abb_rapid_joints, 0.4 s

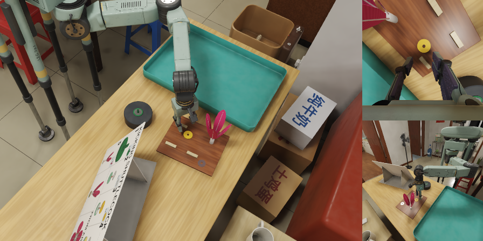R joints -45 98 89 100 89 89 -20, 764 -32 59, 10 6 -99, -56 -82 -10, 46. Torso joints 614. Base. Camera 1041 -661 1115, -23 50 -84, 84 53 8
MoveAbsJ [-44.9,97.7,89.2,99.6,88.8,89.2,-20.4], vmax, fine, tool0;
g_MoveTo 45.6;
Set_torso [614.4];
Set_base [0.0,0.0,0.0];

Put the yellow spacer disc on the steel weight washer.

MoveAbsJ [-40.9,95.2,88.0,90.9,86.1,91.8,16.3], vmax, fine, tool0;
